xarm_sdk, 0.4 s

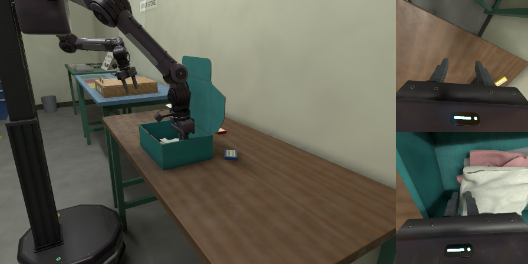R 437 -519 47, 9 0 -100, 0 100 0, 16. L 444 213 163, 24 0 -97, 91 35 22, 55. Base. Camera 22 -1385 446, 45 83 -33, 88 -48 0
right.set_servo_cartesian([437.0, -518.6, 46.7, 179.8, 5.0, -179.8])
right.set_gripper_position(121)
left.set_servo_cartesian([444.3, 212.6, 162.5, 167.1, 4.6, 109.8])
left.set_gripper_position(427)
base.move(0.0, 0.0, 0.0)

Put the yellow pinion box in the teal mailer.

right.set_servo_cartesian([437.9, -522.3, 68.9, 179.9, 5.1, -179.8])
left.set_servo_cartesian([444.2, 212.5, 162.6, 167.1, 4.7, 109.8])
base.move(0.1, 0.0, 0.0)
